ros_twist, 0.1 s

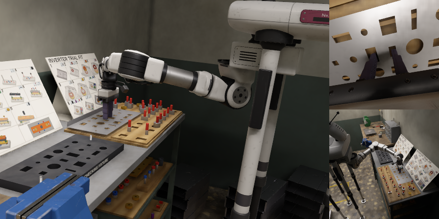R 775 -10 898, -1 0 -100, -18 98 0, 34. Camera -31 1107 1294, 42 -87 -25, -89 -45 9

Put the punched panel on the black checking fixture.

twist: {linear: {x: 0.000, y: 0.003, z: -0.030}, angular: {x: 0.00, y: 0.00, z: 0.00}}
gripper: {position: 0.034}
